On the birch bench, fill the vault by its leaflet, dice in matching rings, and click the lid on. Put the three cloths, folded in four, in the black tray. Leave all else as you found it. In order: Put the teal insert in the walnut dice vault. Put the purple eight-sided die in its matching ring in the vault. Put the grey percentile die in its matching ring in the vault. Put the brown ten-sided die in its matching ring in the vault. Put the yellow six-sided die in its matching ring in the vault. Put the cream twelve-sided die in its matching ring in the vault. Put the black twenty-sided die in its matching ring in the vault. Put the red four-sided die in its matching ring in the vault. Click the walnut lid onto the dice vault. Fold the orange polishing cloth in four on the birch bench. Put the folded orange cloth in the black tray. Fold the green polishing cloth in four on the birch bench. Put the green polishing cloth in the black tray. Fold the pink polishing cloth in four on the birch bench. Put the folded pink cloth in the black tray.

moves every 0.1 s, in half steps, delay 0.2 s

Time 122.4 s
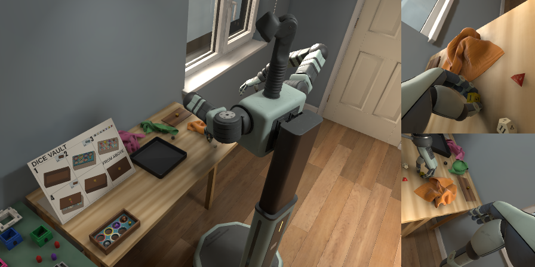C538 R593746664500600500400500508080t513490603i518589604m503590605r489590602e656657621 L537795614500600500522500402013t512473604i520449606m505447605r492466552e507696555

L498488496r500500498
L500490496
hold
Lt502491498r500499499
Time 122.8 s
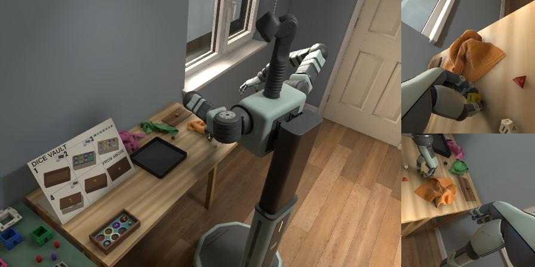C538 R593746664500600500400500508080t513490603i518589604m503590605r489590602e656657621 L537793614500600500522500402012t512474605i521450606m505448606r492466551e507694555

L500498498
hold
L498484496
L496462492
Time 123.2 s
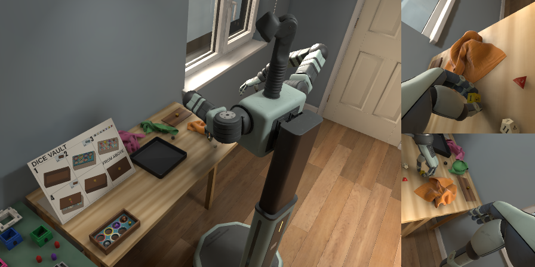C538 R593746664500600500400500508080t513490603i518589604m503590605r489590602e656657621 L537793614500600500522500402012t512474605i521450606m505448605r492465549e507694555

L491444484500496500500
L485436473500492500500
L472448455500484500500
L457472436500476500500
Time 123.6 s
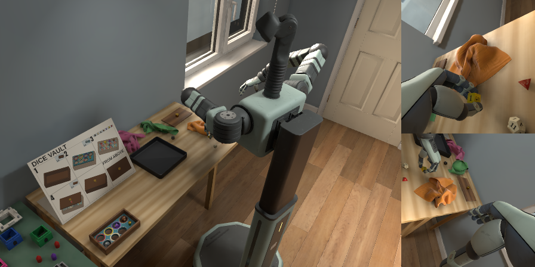C538 R593746664500600500400500508080t513490603i518589604m503590605r489590602e656657621 L536786613500600500523500403012t513474605i521450606m505448605r492465549e504689554

L449490422500470500500e457502470
L444496416500468500500e457510466
L444500414500466500500
L446500416500466500500
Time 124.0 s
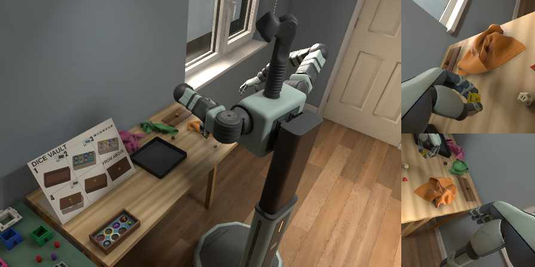C538 R593746664500600500400500508080t513490603i518589604m503590605r489590602e656657621 L528779601500600500538500408012t513474605i521450606m505448605r492465549e495684549

L448500416500466500500
L446500416500466502500
L446500416500466502500e483504485
L446500416500466500500e496480498
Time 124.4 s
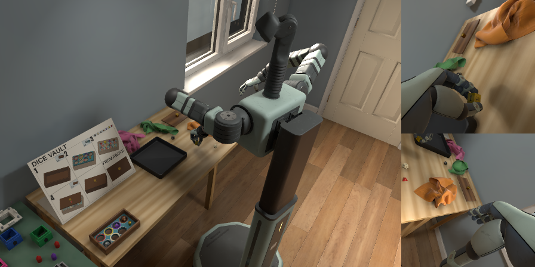C538 R593746664500600500400500508080t513490603i518589604m503590605r489590602e656657621 L516779583500600500560500420012t513474605i521450606m505448605r492465549e487686543

L444498416500466500500e506462510
L444498416500466500500e511458516
L446500416500466500500e519462517
L445498418500466500500e508470512
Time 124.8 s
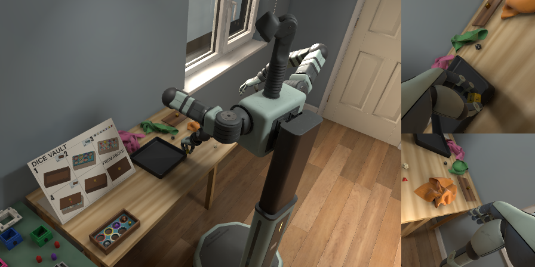C538 R593746664500600500400500508080t513490603i518589604m503590605r489590602e656657621 L505779566500600500577500437012t513474605i521450606m505448605r492465549e486683541

L444498416500464500500e498482500
L444500414500464500500e483492485
L444500416500466500500e467498469
L446500416500466500500e458500456
